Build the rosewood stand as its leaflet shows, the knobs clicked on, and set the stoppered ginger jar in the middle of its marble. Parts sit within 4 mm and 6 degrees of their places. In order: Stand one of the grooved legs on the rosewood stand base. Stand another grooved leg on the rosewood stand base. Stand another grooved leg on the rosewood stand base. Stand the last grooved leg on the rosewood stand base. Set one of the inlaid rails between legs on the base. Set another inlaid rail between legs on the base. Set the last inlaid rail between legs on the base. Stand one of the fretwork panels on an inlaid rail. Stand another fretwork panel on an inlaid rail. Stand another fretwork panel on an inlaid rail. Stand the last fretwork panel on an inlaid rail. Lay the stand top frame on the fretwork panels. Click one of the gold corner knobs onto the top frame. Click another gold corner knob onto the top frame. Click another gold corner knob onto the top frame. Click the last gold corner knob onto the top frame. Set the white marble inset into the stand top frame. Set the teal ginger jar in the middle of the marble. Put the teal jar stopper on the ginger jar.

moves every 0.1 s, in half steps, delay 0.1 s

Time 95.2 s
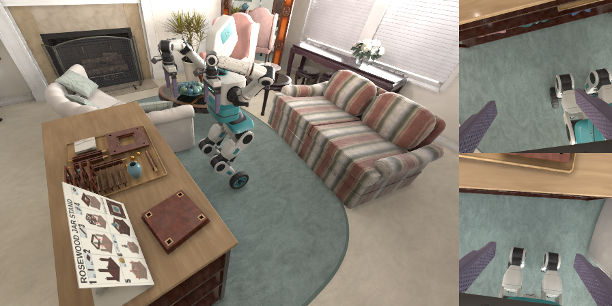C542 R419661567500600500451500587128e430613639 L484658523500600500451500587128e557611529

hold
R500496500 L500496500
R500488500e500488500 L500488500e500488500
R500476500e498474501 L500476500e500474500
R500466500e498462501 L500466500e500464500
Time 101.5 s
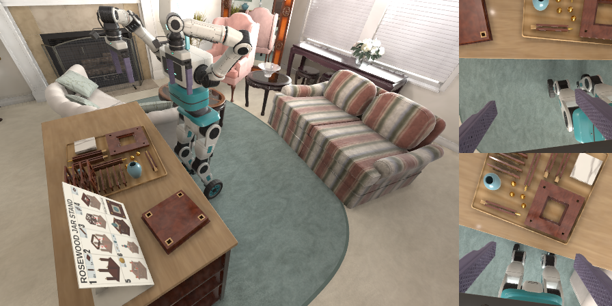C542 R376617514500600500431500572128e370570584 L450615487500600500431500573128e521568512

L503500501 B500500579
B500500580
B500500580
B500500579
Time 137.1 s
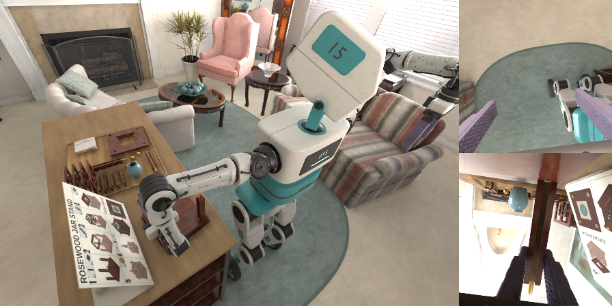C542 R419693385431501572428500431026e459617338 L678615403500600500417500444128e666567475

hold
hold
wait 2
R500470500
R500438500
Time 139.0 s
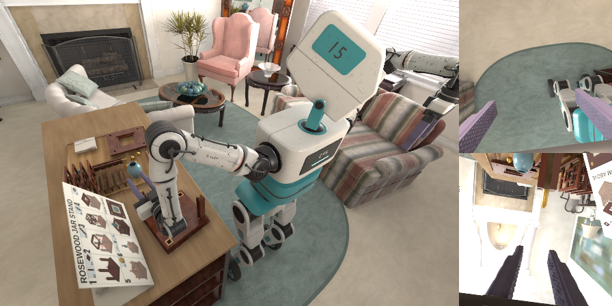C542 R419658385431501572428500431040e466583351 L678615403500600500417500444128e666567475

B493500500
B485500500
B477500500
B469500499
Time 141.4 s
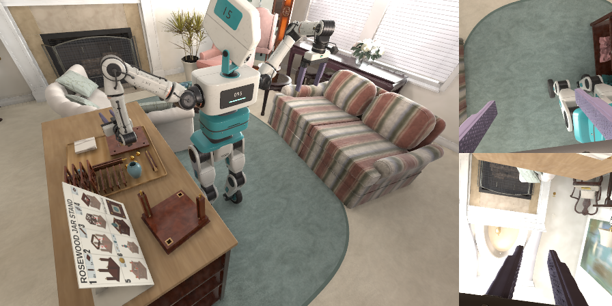C542 R346658494432501573427500432040e394583457 L605615509500600500417500445128e596567579

B480500500
B487500500
hold
hold
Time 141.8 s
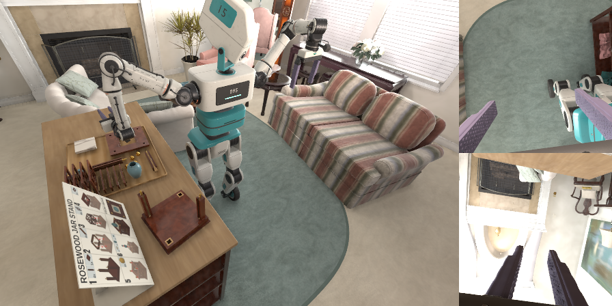C542 R342658501432501573427500432040e388583465 L601615516500600500417500445128e590567587

hold
hold
hold
R497524486497484490500
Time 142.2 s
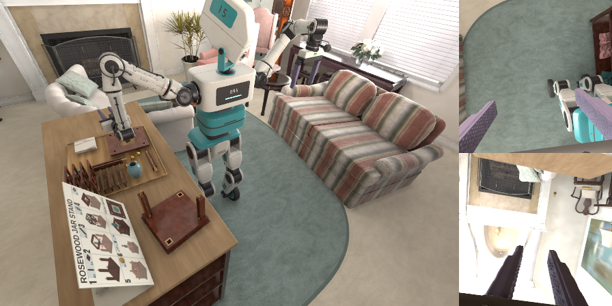C542 R342658500432501573427500432040e388583465 L601615515500600500417500445128e590567587

R495546469494468480500
R495558460494460476500
R491564457493456474500
R480566449495454473500
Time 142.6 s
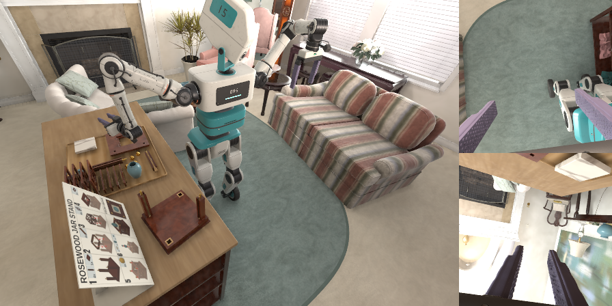C542 R341668494417514554446506416040e388584464 L601615515500600500417500445128e590567587

R470566441496452475500e497508495
R467564441494452476500e495510496
R469564444495452478500e494514492
R477564451496450479500
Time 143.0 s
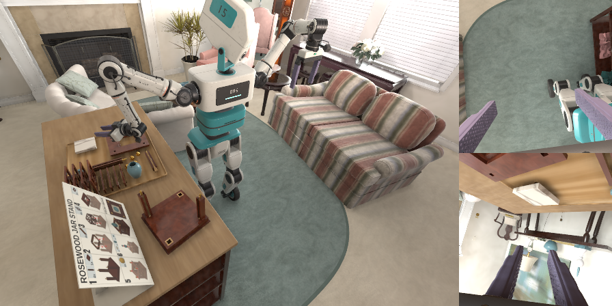C542 R335681483408530526476510403040e388586462 L601615515500600500417500445128e590567587

R491564457494450480500
R507562461495450482500
R519562463496448484500
R534562462494450485500e488582459
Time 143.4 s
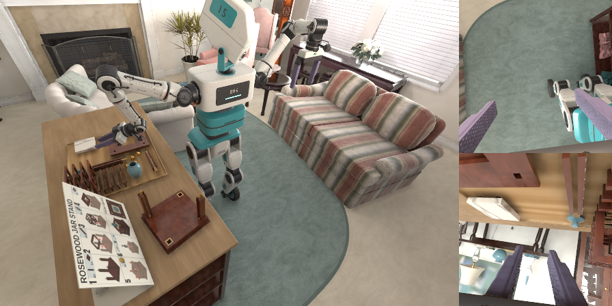C542 R334696472412544485520507402040e385594458 L601615515500600500417500445128e590567587

R545562461494454488500e492594455
R540560468495464491500e497594463
R527556479497478495500e501580472
R513534491498490496500
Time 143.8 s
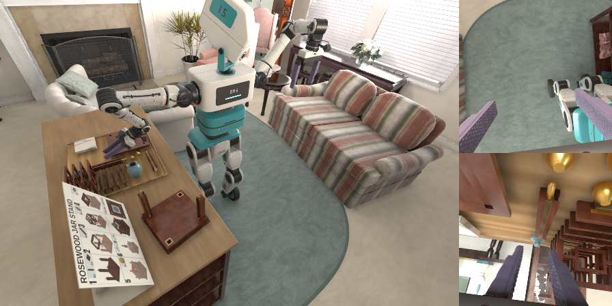C542 R341708465424550459548501412040e383614449 L601615515500600500417500445128e590567587

hold
hold
hold
R500522500
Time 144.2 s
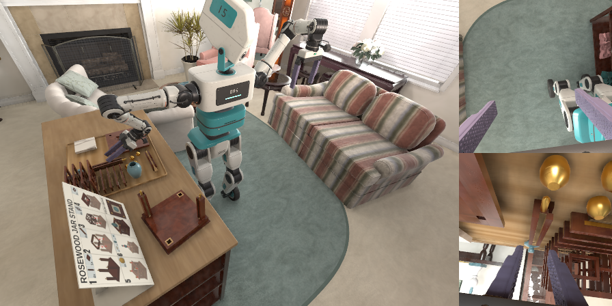C542 R343713464426551455552500414040e383620448 L601615515500600500417500445128e590567587

R498546501501502502500
R498552501
R501546502
R501528502
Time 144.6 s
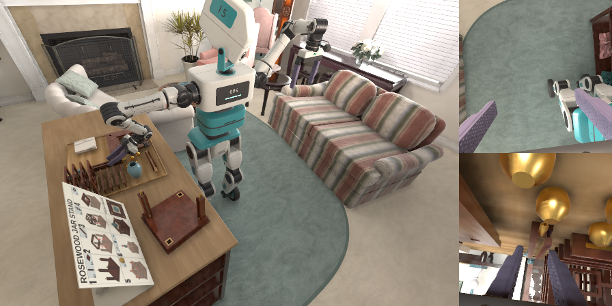C542 R343722464426550456551500414040e384629447 L601615515500600500417500445128e590567587

hold
hold
R500500500500500500460
hold
hold
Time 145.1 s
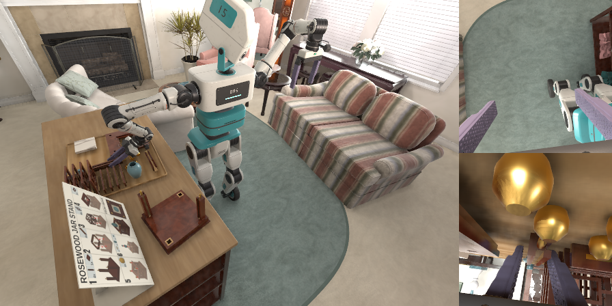C542 R343724465426550456551500414040e384632447 L601615515500600500417500445128e590567587

hold
hold
hold
R497460495500502504500
R494420488503504510500
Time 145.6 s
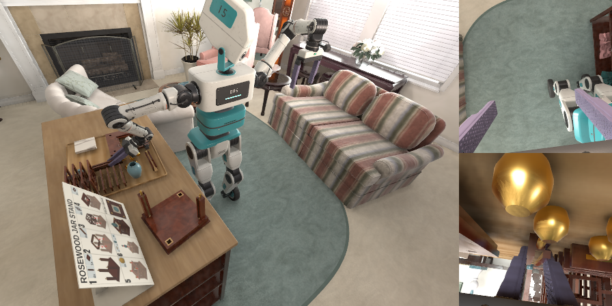C542 R343724465426550456551500414025e384632447 L601615515500600500417500445128e590567587

R488400477505510518500
R482398466506516524500
R485402463512524528500
R494414463520534526500
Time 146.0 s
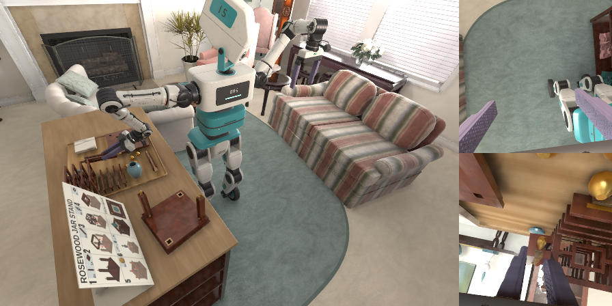C542 R340704460416542464543510410025e384611449 L601615515500600500417500445128e590567587

R513442468526540516500
R535470475529542503500
R555488480528542490500
R573498480529540478500e490496521
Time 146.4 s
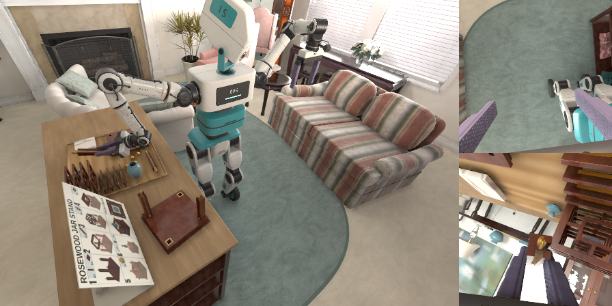C542 R343691453406535498514531406025e387594455 L601615515500600500417500445128e590567587

R587502477528534467500e488506520
R599504473524528458500
R606500470519522454500
R609494466518518452500
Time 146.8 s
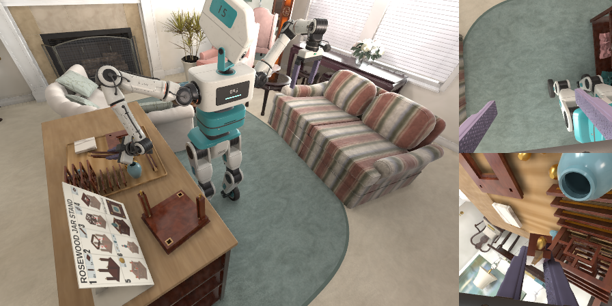C542 R359690448418550527499547412025e385594459 L601615515500600500417500445128e590567587

R608488464515512451500
R607482463511508452500
R606476461506504452500
R605476459505500453500e491536491
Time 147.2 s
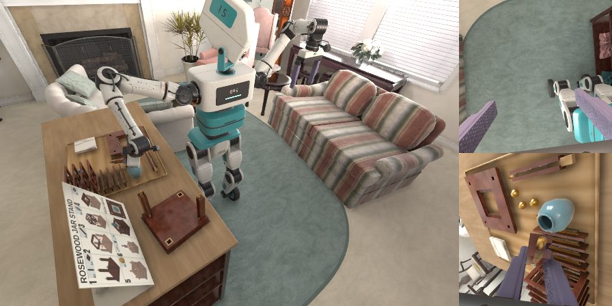C542 R387687439448574544511556418025e383598460 L601615515500600500417500445128e590567587

R606492456504498451500
R608510455503496449500
R609520454498494449500
R608524453495492446500
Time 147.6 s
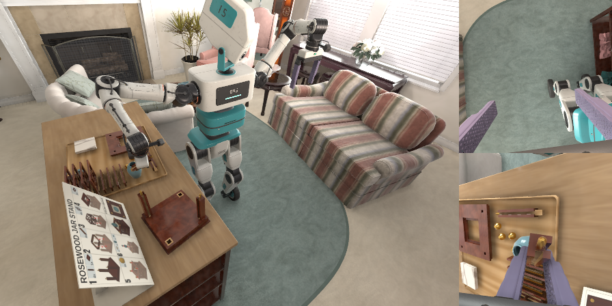C542 R410685429479586545533550420025e381606456 L601615515500600500417500445128e590567587

R607520454492488446500
R604512457490486446500
R600506462487486448500
R592504465486486451500
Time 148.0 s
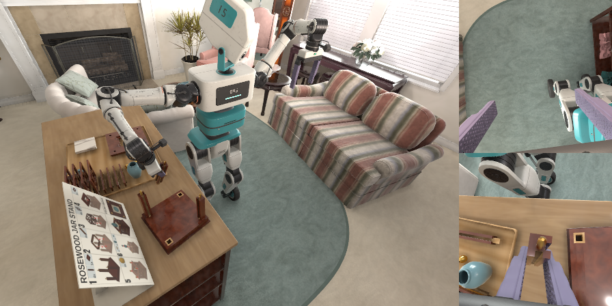C542 R434689419511591541557528423025e382614451 L601615515500600500417500445128e590567587

R572514474489488461500
R550522483490490472500
R525518492494496485500
hold
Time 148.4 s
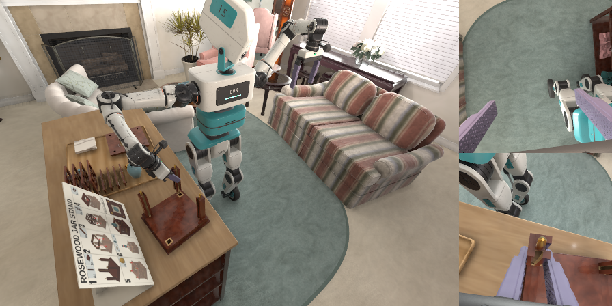C542 R451691413535587535569502428025e383617448 L601615515500600500417500445128e590567587

hold
R498500501500500500500
hold
hold
hold
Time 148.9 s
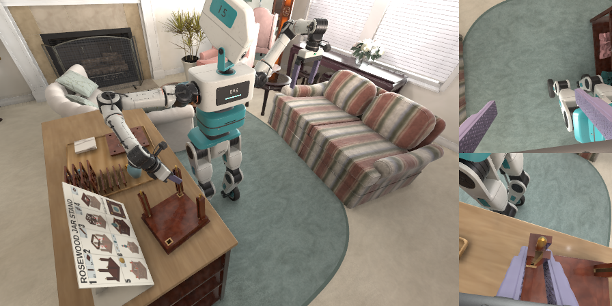C542 R452692413537586535569499428025e383617449 L601615515500600500417500445128e590567587

R500504500
R500508500501498502500
R500510500
R499510498
R499512498
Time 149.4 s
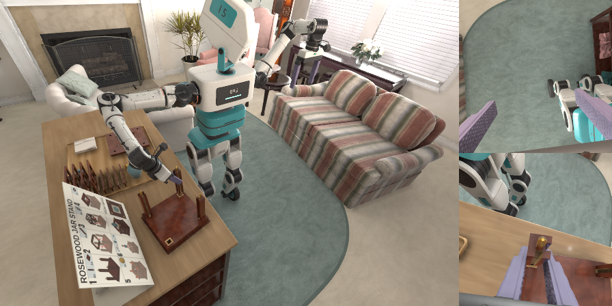C542 R452693413536586536570500428025e384618448 L601615515500600500417500445128e590567587

R500516500
R500500500
hold
hold
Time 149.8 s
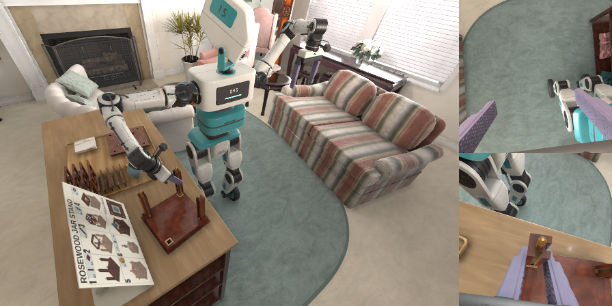C542 R452693413536586536570500428025e384618448 L601615515500600500417500445128e590567587

hold
hold
hold
R499494498
R499488498
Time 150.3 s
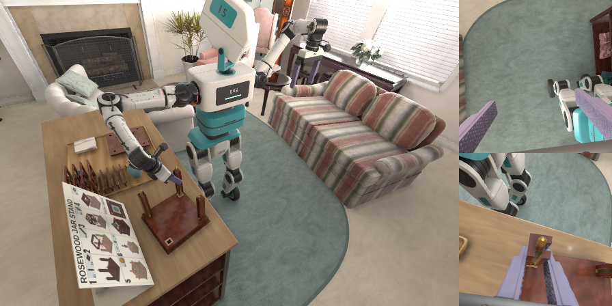C542 R452694413536586535570500428025e384618448 L601615515500600500417500445128e590567587

hold
hold
hold
R501502502
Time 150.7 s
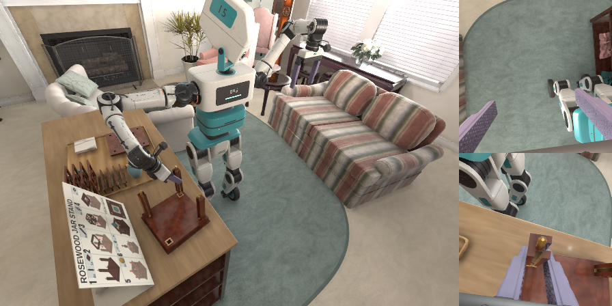C542 R452692413536586535570500428025e383618448 L601615515500600500417500445128e590567587

R501506502498502501500
R500508500
R500510500
R500510500
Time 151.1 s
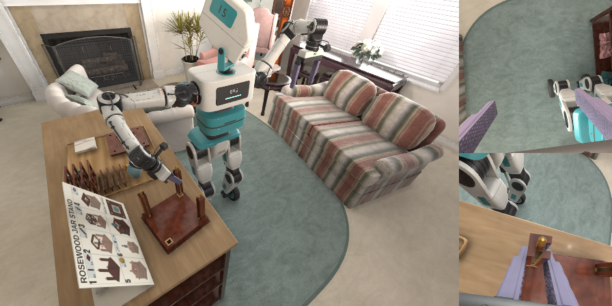C542 R452693413536587534569500428025e383618448 L601615515500600500417500445128e590567587

R500510500
R500510500
R500510500
R500510500
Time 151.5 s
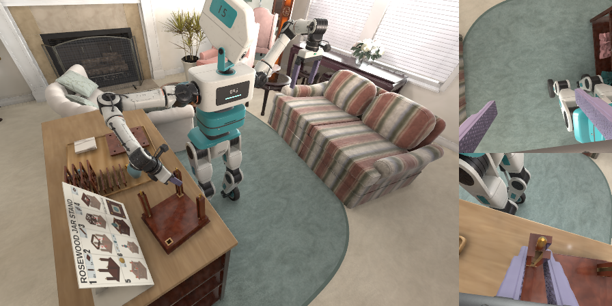C542 R452696413536587534569500428025e384618448 L601615515500600500417500445128e590567587

R500510500
R500510500
R500510500
R500508500
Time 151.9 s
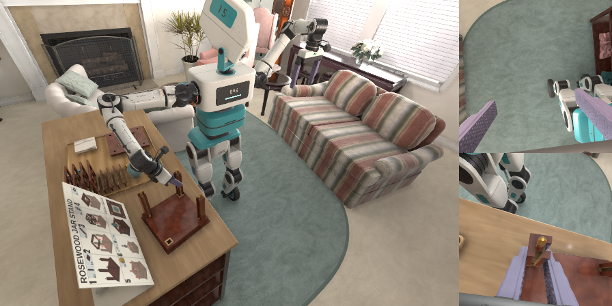C542 R452698413536587534569500428025e384619447 L601615515500600500417500445128e590567587

R500508500
R500508500
hold
hold
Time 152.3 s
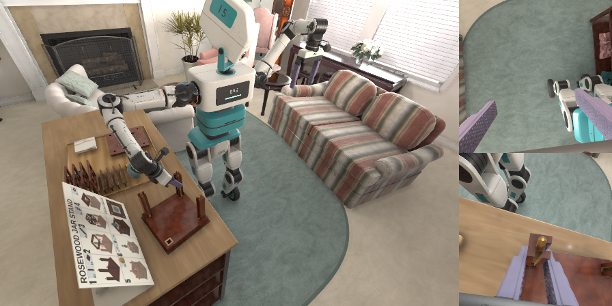C542 R452700413536587534569500428025e384619447 L601615515500600500417500445128e590567587

R500500500
hold
hold
hold
R500500500500500500515
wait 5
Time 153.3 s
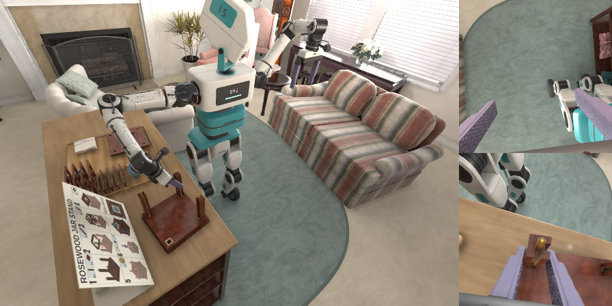C542 R452700413536587534569500428040e384619447 L601615515500600500417500445128e590567587

hold
hold
R500474500
R500444500
R500426500
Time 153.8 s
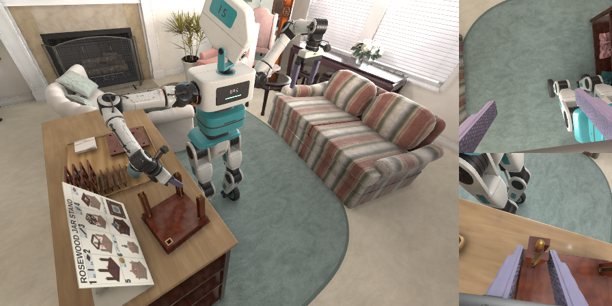C542 R452696413536587534569500428040e384619447 L601615515500600500417500445128e590567587

R501420502
R502416499
R500416500
R500426500
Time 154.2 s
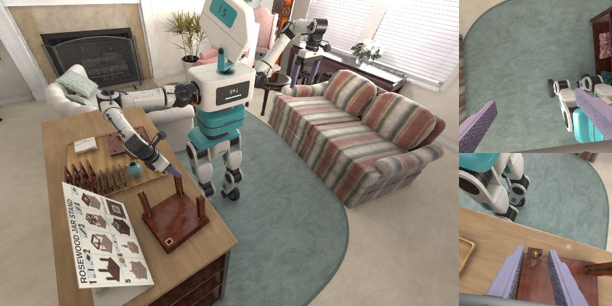C542 R452677413536587534569500428040e382616450 L601615515500600500417500445128e590567587

R500442500
R500468500
hold
hold
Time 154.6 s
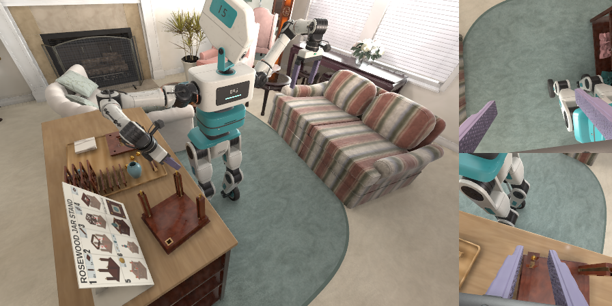C542 R452667413536587534569500428040e383616450 L601615515500600500417500445128e590567587

hold
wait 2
B500500496
B500500488
R500500500 B500500479
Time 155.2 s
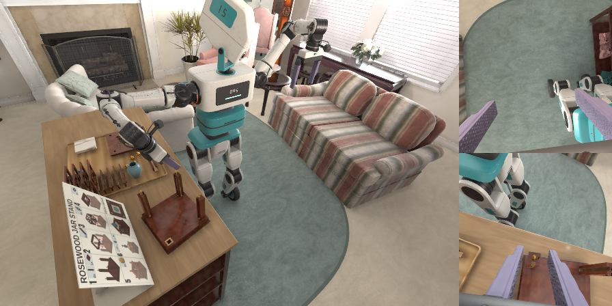C542 R451667413536587534569500428040e382616450 L601615515500600500417500445128e591567587

B500500471
L499500498 B500500464
R498500501 B500500457
B500500450
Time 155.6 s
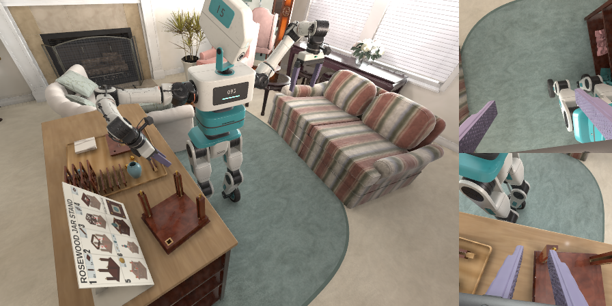C542 R441667417539587531562500422040e376616460 L599615505500600500412500452128e595567578

B500500443
B500500437
L499500498 B500500433
R498500501 B500500429
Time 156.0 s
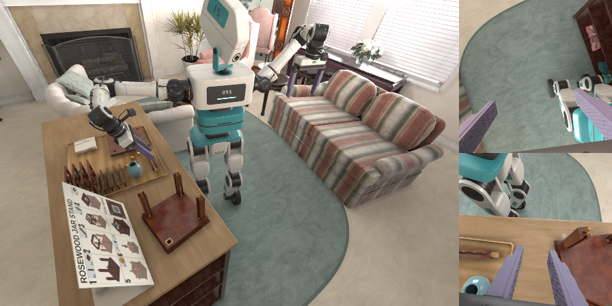C542 R422667428544587524548500412040e365616481 L593615487500600500405500468128e601567559

B500500425
B500500422
B500500421
B500500420
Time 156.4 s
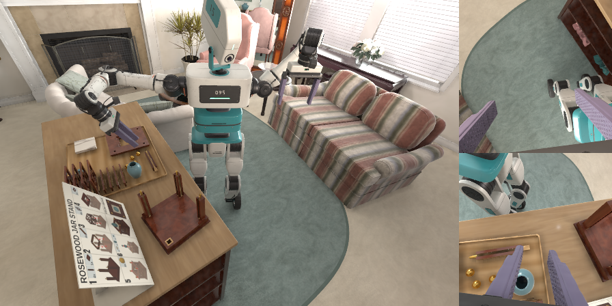C542 R397667450548587512524500403040e357616512 L578615462500600500400500494128e604567534

B500500419
B500500420
B500500422
B500500425
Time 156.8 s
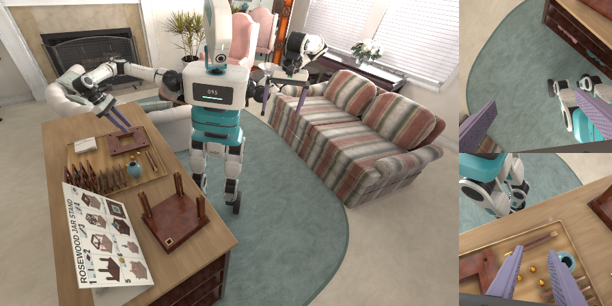C542 R381667473550587501502500400040e356616547 L560615446500600500401500516128e601567506

B500500429
B500500433
B500500437
B500500443
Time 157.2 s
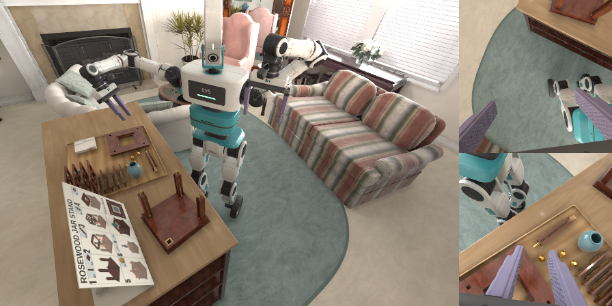C542 R370667502548587488477500403040e363616577 L537615432500600500408500540128e593567482

B500500450
R502500499 B500500456
L502500499 B500500463
B500500471
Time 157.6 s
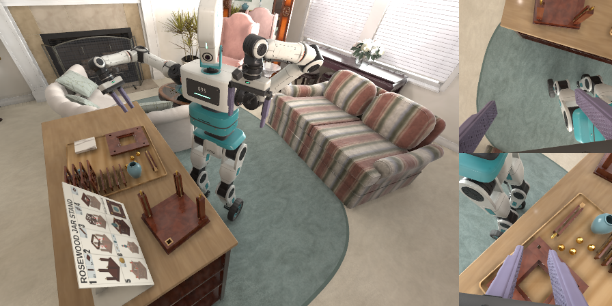C542 R367667521546587481463500407040e371616597 L521615426500600500415500553128e583567467

R499500498 B500500480
L503500501 B500500488
R501500497
hold
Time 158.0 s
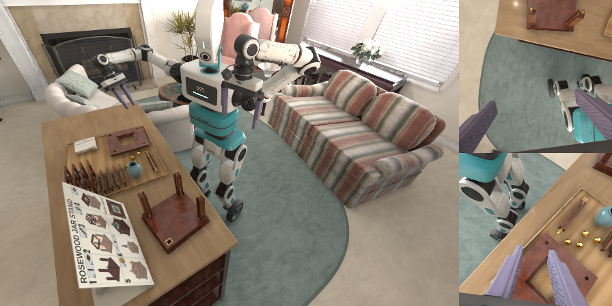C542 R367667527545587479458500409040e376616605 L516615425500600500418500558128e579567461

hold
hold
R502502499502502499500
R506508490506518495500
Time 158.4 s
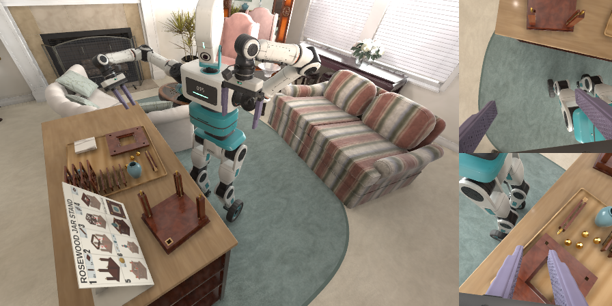C542 R367667527545587479458500409040e376616604 L516615425500600500418500557128e579567461

R510514481511534490500
R513518477513542486500
R516520474515546485500
R516522474516548483500
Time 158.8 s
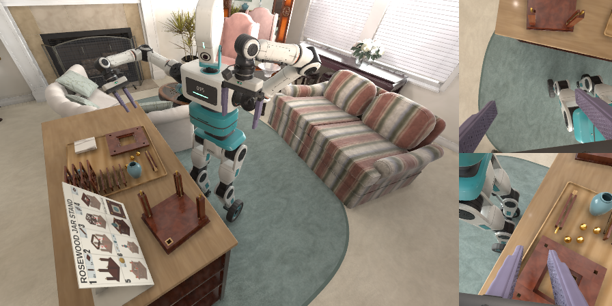C542 R369671523546585475436512424040e376616605 L516615425500600500418500557128e579567461

R516522474516548483500
R516522474516548483500
R515520472515548481500
R516520474516546478500
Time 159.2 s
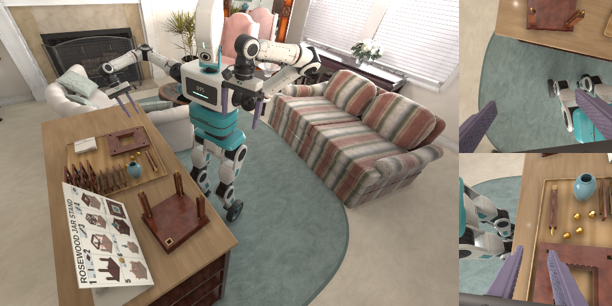C542 R373675517547582468416530455040e376615605 L516615425500600500418500557128e579567461

R516520474516546478500
R516522474516546478500
R516520474518546477500
R516520474517544476500
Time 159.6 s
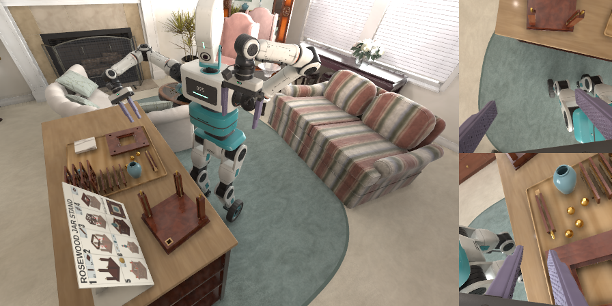C542 R376680511548579461413548491040e376615604 L516615425500600500418500557128e579567461

R516522474517544476500
R516522474517544476500
R516520474516544474500
R516520474517544473500
